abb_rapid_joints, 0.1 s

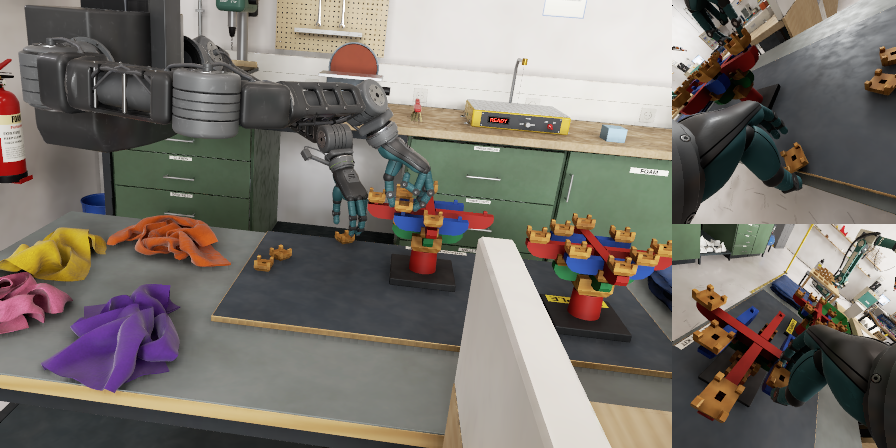R joints 90 16 -93 83 -122 67 -117, 628 38 196, 0 0 -100, 98 19 0, 32, tips 15 21 124, 23 68 126, 6 67 126, -10 42 56. L joints 27 66 -47 120 61 -50 4, 460 222 57, 0 0 -100, -73 68 0, 70, tips 15 -4 125, 24 -89 126, 7 -89 125, -10 -40 66. Torso joints 337. Base. Camera 783 -1106 549, -24 91 -34, 96 28 7
T_ROB_R: MoveAbsJ [89.9,16.0,-93.0,82.6,-122.0,67.4,-116.9], vmax, fine, tool0;
T_ROB_R: g_MoveTo 31.6;
T_ROB_R: Set_thumb [14.6,20.7,124.4];
T_ROB_R: Set_index [23.2,67.8,125.6];
T_ROB_R: Set_middle [5.9,66.9,125.6];
T_ROB_R: Set_ring [-9.9,42.2,56.0];
T_ROB_L: MoveAbsJ [27.5,66.1,-46.8,120.2,60.6,-49.7,4.0], vmax, fine, tool0;
T_ROB_L: g_MoveTo 70.3;
T_ROB_L: Set_thumb [14.9,-4.1,124.5];
T_ROB_L: Set_index [24.3,-89.3,125.5];
T_ROB_L: Set_middle [6.6,-89.5,125.4];
T_ROB_L: Set_ring [-9.9,-40.2,65.6];
Set_torso [337.3];
Set_base [0.0,0.0,0.0];

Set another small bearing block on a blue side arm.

T_ROB_R: MoveAbsJ [89.3,16.1,-93.2,82.7,-122.5,66.4,-117.0], vmax, fine, tool0;
T_ROB_R: g_MoveTo 17.1;
T_ROB_R: Set_thumb [16.0,32.4,122.3];
T_ROB_R: Set_index [22.6,62.3,124.5];
T_ROB_R: Set_middle [6.5,60.5,124.1];
T_ROB_R: Set_ring [-9.8,42.2,55.9];
T_ROB_L: g_MoveTo 70.6;
T_ROB_L: Set_thumb [14.9,-4.2,124.5];
T_ROB_L: Set_index [24.2,-89.5,125.5];
T_ROB_L: Set_middle [6.6,-89.9,125.7];
T_ROB_L: Set_ring [-9.9,-40.3,65.1];
